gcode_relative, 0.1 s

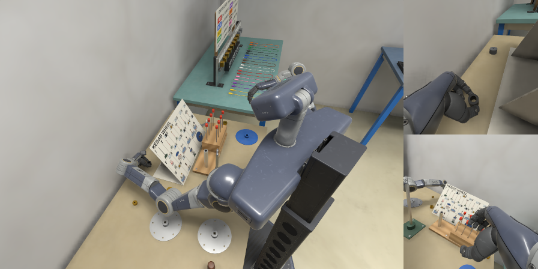R 332 -292 1082, 0 42 -91, 79 55 26, 50, tips 15 14 124, 21 80 125, 4 79 126, -12 80 122, -28 82 109. L 660 236 753, -13 -48 -87, -96 27 0, 11, tips 16 -27 124, 15 -63 126, 6 -44 69, -9 -40 61, -21 -40 55. Base. Camera -149 499 1753, 54 -46 -71, -67 -74 -4

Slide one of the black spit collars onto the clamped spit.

T1 G91 G1 X0.0 Y0.0 Z0.0 A0.0 B0.0 C0.0 S49.8
T2 G91 G1 X-9.2 Y13.3 Z5.8 A0.0 B0.0 C0.0 S0.0
T2 M100 (middle) 0.0 0.0 -0.9
T2 M100 (ring) -0.4 -0.4 -1.0
